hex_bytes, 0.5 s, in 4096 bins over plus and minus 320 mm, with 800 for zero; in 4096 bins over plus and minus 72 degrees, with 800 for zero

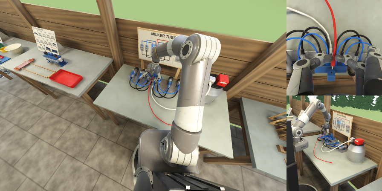R 81 672 641, -9 100 -1, -94 -8 34, 4, tips 0 -15 158, 30 108 171, 0 12 160, -30 94 177. Base. Head 2 56. Camera 863, 0 83 56, 100 0 0

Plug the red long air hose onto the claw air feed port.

7567F788A80A84C7C0FFF8007EE80D8007F87FF80081481B8007FA800800800800800800
